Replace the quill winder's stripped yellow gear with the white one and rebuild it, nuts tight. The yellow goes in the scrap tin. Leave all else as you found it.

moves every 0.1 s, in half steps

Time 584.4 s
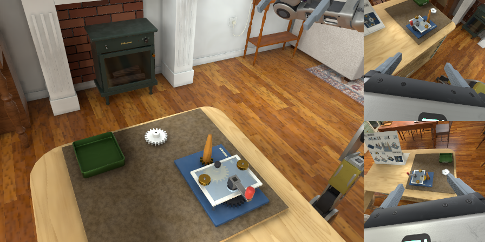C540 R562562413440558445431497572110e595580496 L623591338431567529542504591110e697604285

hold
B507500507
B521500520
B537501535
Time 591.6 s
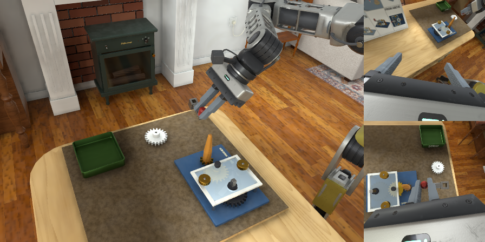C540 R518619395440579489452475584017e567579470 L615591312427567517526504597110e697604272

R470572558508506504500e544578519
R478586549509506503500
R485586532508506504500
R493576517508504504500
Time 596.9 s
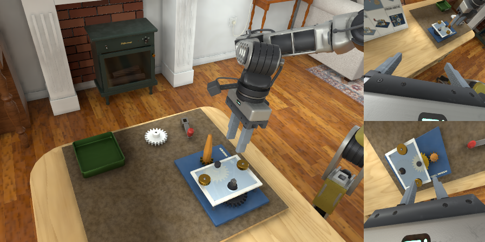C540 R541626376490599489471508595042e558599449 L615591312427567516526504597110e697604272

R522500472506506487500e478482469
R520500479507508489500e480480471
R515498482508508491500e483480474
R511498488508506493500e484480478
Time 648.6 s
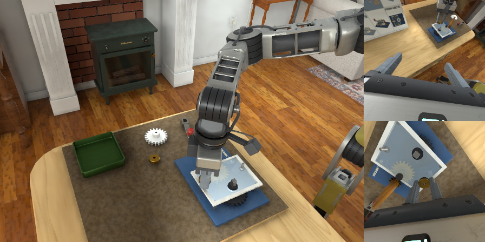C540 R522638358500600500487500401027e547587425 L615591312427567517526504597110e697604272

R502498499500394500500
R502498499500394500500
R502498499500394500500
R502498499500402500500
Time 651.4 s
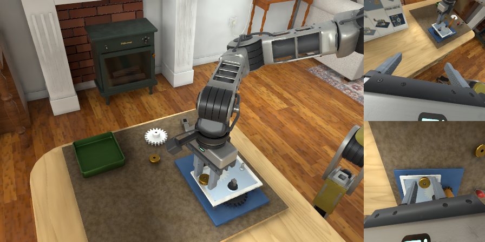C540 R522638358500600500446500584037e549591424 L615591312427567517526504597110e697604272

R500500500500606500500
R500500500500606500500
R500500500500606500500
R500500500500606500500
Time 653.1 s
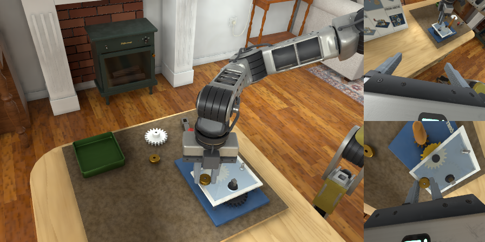C540 R522638358500600499600500503027e551599422 L615591312427567517526504597110e697604272

R500500500503434501500
R500500500500408500500
R500500500500396500500
R500500500500394500500
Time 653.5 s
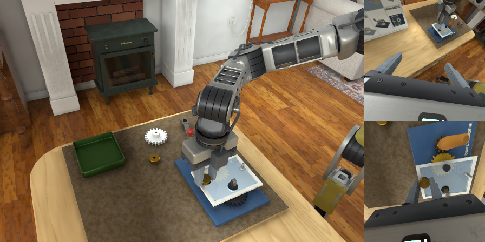C540 R522638358500600500580500560027e550597423 L615591312427567517526504597110e697604272

R500500500500394500500
R500500500500394500500
R500500500500394500500
R500500500500394500500
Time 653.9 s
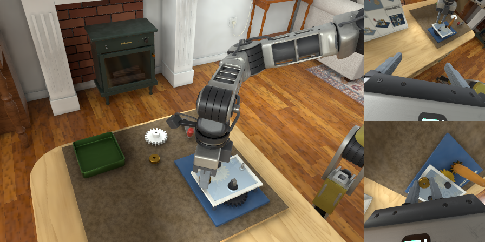C540 R522638358500600500524500597027e549594424 L615591312427567517526504597110e697604272

R500500500500394500500
R500500500500394500500
R500500500500394500500
R500500500500394500500
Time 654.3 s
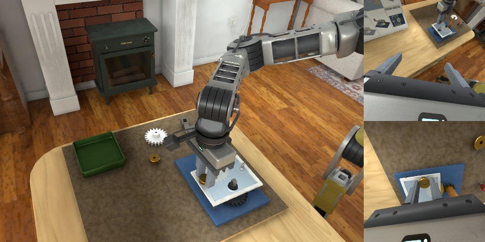C540 R522638358500600500440500580027e549592424 L615591312427567517526504597110e697604272

R500500500500394500500
R500500500500394500500
R500500500498394501500
R500500500498394501500
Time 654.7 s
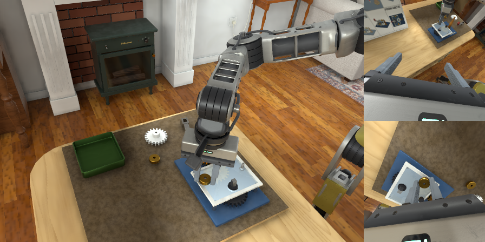C540 R522638358500600500403500523027e548590425 L615591312427567517526504597110e697604272

R500500500500394500500
R502500499500394500500
R502500499500394500500
R502500499500394500500
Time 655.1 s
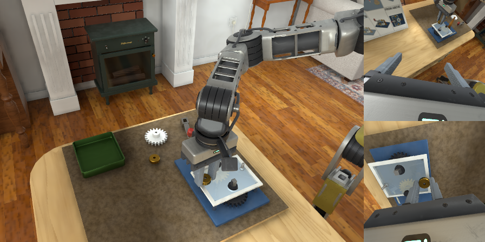C540 R522638358500600500420500440027e548588425 L615591312427567517526504597110e697604272

R502500499500394500500
R502500499500394500500
R502500499500394500500
R502500499500394500500
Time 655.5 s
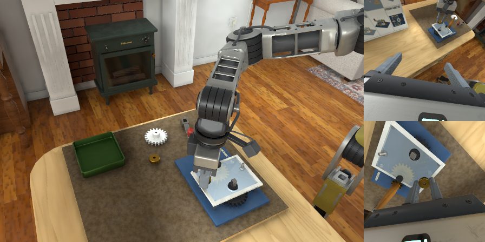C540 R522638358500600500487500401027e547586425 L615591312427567517526504597110e697604272

R502500499500392500500
R502500499500392500500
R502500499500394500500
R502500499500402500500
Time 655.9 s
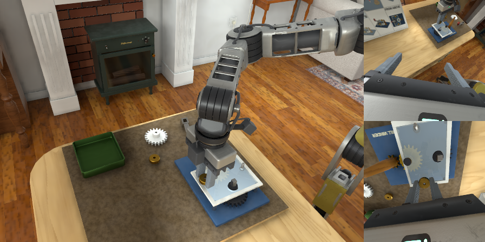C540 R522638358500600500561500421027e547585425 L615591312427567517526504597110e697604272

R502500499500438500500
R500500500500476500500
hold
hold
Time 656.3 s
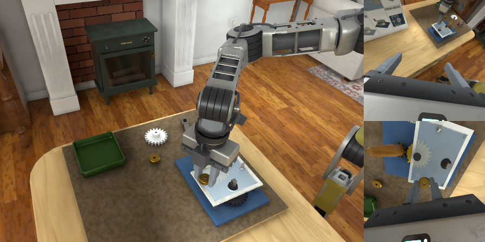C540 R522638358500600500581500441027e547585425 L615591312427567517526504597110e697604272

R502500499500516500510
R502500499500536500500
R500498500500566500500
R498498501500592500500
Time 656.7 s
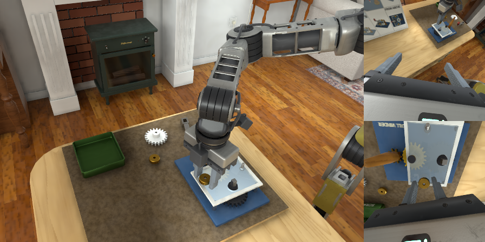C540 R523638358500600500562500422037e547585425 L615591312427567517526504597110e697604272

R500500500500604500500
R500502500500606500500
R500500500500606500500
R500500500500606500500
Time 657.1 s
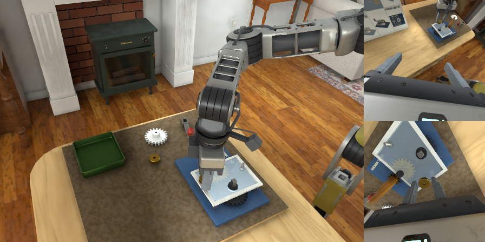C540 R522638358500600500499500400037e547586425 L615591312427567517526504597110e697604272

R500500500500606500500
R500500500500606500500
R500500500500606500500
R500500500500606500500
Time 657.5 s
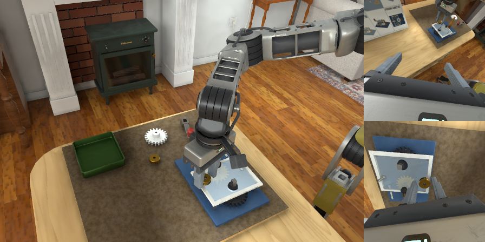C540 R522638358500600500428500430037e548588425 L615591312427567517526504597110e697604272

R500500500500606500500
R500500500500606500500
R500500500500606500500
R500500500500606500500
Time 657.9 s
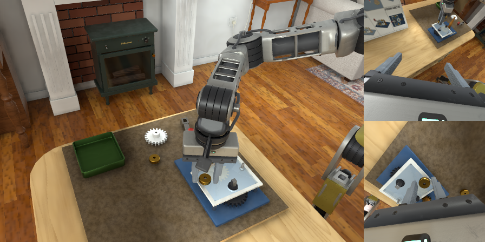C540 R522638358500600500401500512037e548589425 L615591312427567517526504597110e697604272

R500500500500606500500
R500500500500606500500
R500500500500606500500
R500500500500606500500
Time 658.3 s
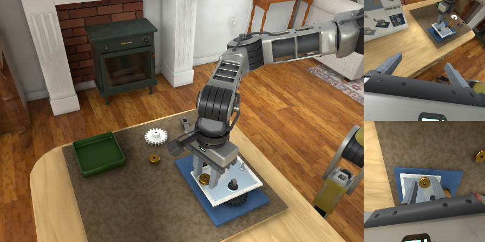C540 R522638358500600500438500579037e549591425 L615591312427567517526504597110e697604272

R500500500500606500500
R500500500500606500500
R500500500500606500500
R500500500502604499500
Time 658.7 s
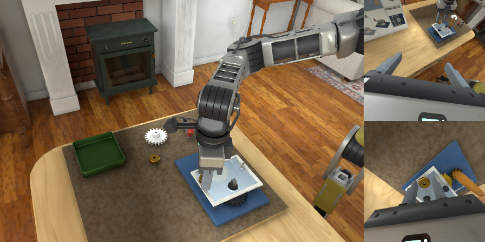C540 R522638358500600500513500599037e549593424 L615591312427567517526504597110e697604272

R500502500500604500500
R500500500500606500500
R500500500500606500500
R500500500500606500500
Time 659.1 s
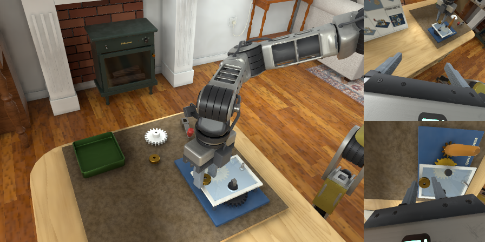C540 R522637358500600500573500569037e550595423 L615591312427567517526504597110e697604272

R500500500500606500500
R500500500499600498500e508520491
R500500500499562498500
R500500500500522500500
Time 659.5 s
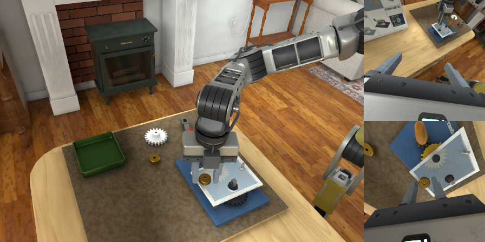C540 R522638358500600500600500500037e551599422 L615591312427567517526504597110e697604272

hold
hold
R500500500500484500464
R500500500500464500500
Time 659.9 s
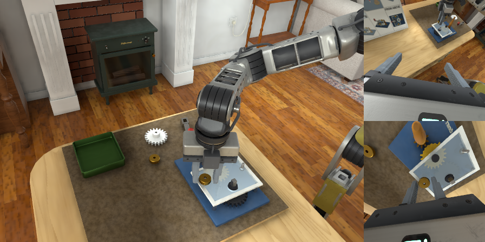C540 R522638358500600500600500503027e551599422 L615591312427567517526504597110e697604272

R500500500500434500500
R500500500500410500500
R500500500500398500500
R500500500500394500500
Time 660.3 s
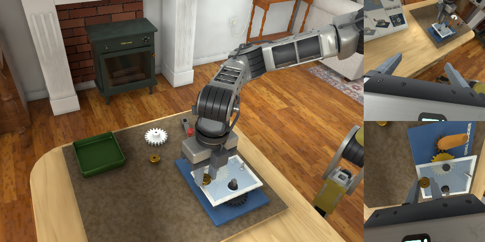C540 R522638358500600500581500559027e550596423 L615591312427567517526504597110e697604272

R500500500501394502500
R500500500501394502500
R500500500500394500500
R500500500500394500500
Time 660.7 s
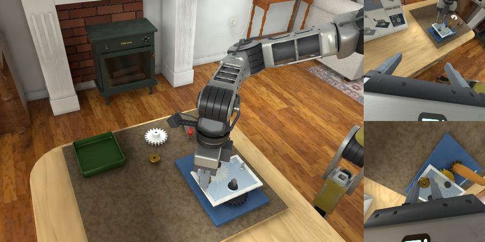C540 R522638358500600500515500599027e549594424 L615591312427567517526504597110e697604272

R500500500500394500500
R499500498500392500500
R499500498500392500500
R499500498500394500500
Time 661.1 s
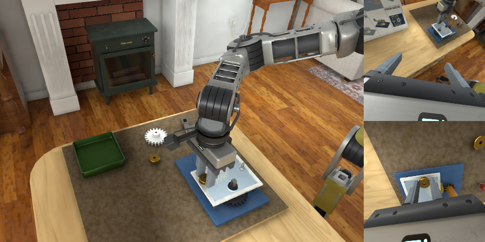C540 R522638358500600500440500580027e549591424 L615591312427567517526504597110e697604272

R499500498500394500500
R501500497500394500500
R501500497500394500500
R501500497500394500500
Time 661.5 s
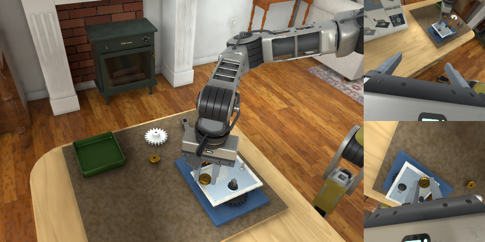C540 R522637358500600500401500514027e548589425 L615591312427567517526504597110e697604272

R501500497498394501500
R501500497498394501500
R502500499500394500500
R502500499500392500500
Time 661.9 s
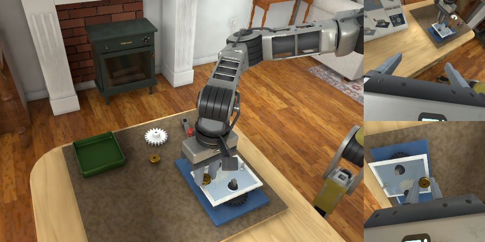C540 R522637358500600500415500448027e548588425 L615591312427567517526504597110e697604272

R502500499500392500500
R502500499500394500500
R502500499500394500500
R502500499500394500500
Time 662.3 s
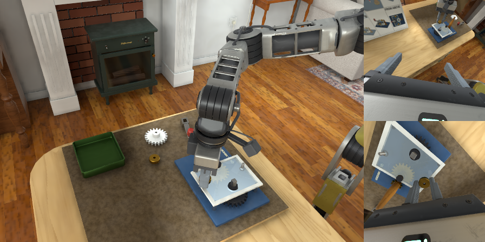C540 R522637358500600500487500401027e547586425 L615591312427567517526504597110e697604272

R502500499500394500500
R502500499500394500500
R502500499500394500500
R502500499500400500500
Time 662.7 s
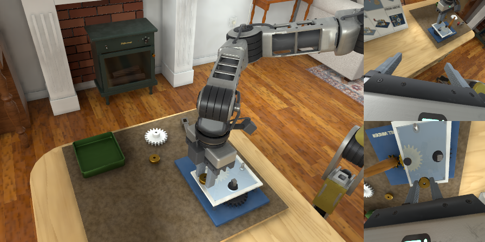C540 R522637358500600500561500421027e547585426 L615591312427567517526504597110e697604272

R502500499500436500500
hold
hold
hold
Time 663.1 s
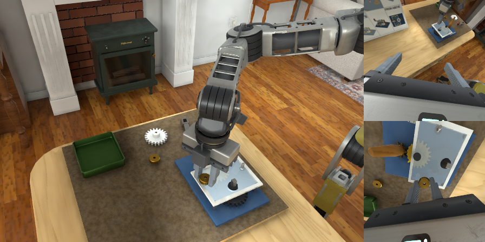C540 R522637358500600500581500441027e547585426 L615591312427567517526504597110e697604272

R502500499500516500510
R502500499500536500509
R500500500500564500500
R498500501500590500500
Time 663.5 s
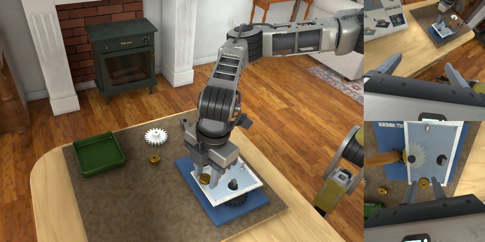C540 R523637358500600500569500427036e547585425 L615591312427567517526504597110e697604272

R499500503500604500500
R501500502500606500500
R500500500500606500500
R500500500500606500500
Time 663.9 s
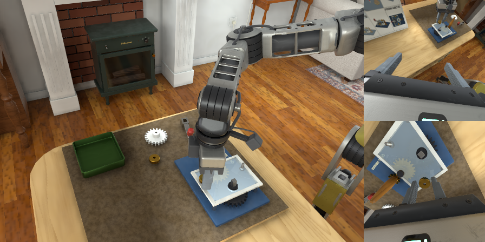C540 R523637358500600500490500400036e547586425 L615591312427567517526504597110e697604272

R500500500500606500500
R500500500500606500500
R500500500500606500500
R500500500500606500500
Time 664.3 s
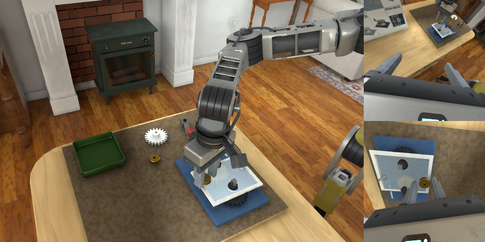C540 R522637358500600500422500437036e548588425 L615591312427567517526504597110e697604272

R500500500498606501500
R500502500500606500500
R500500500500606500500
R499500498500606500500
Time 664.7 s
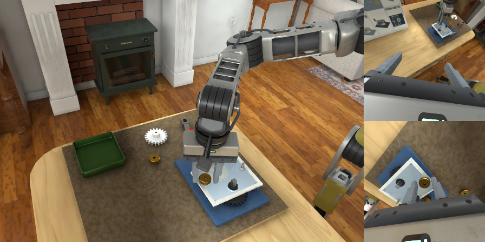C540 R522638358500600500400500501036e548589425 L615591312427567517526504597110e697604272

R500500500500606500500
R500500500500606500500
R500500500500606500500
R500500500500606500500
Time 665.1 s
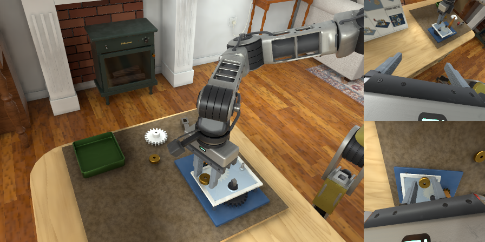C540 R522637358500600500430500572036e549591425 L615591312427567517526504597110e697604272

R500502500500606500500
R500502500500606500500
R500500500500606500500
R500498500500606500500
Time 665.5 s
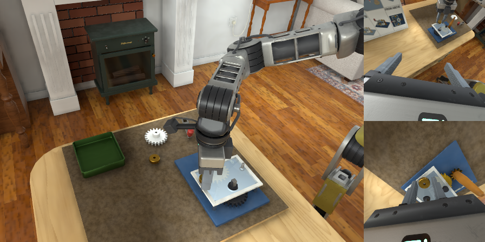C540 R522638358500600500512500599036e549593424 L615591312427567517526504597110e697604272

R502500499500606500500
R500502500500606500500
R500500500500604500500
R500500500499606498500
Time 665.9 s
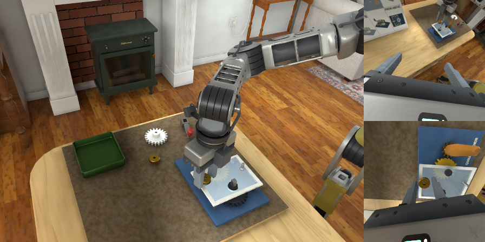C540 R522638358500600500579500562036e550595424 L615591312427567517526504597110e697604272

R500500500499606498500
R500502500500598500500
R500500500500562500500
hold
